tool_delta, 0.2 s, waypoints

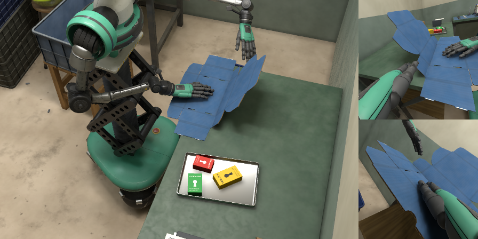R 19 1606 1457, 36 93 4, 92 -36 14, 29, tips 55 104 74, 27 143 96, 4 154 101, -18 145 98, -40 123 85. L 231 1516 1687, -39 90 -21, -31 8 95, 29, tips 56 -104 74, 27 -143 97, 5 -153 102, -18 -145 98, -40 -123 85. Base. Camera 2409, -2 77 64, 100 3 0

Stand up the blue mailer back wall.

R500491510508500500486t500500501i500495506m500484515r501497502l500500500 L481471539503482498499t500501501i500500500m500500500r500500501l500500499 B500501500
